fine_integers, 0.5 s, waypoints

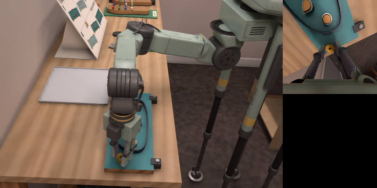R 666 391 55, 1 -1 -100, -76 65 -1, 26. Base. Camera 740 935 687, -17 -78 -60, -98 17 6
66637,39082,5494,-13077,28516,-153,2602,0,0,0

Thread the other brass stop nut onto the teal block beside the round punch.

66669,39020,4557,-13076,28525,-155,1848,-19,-5,0
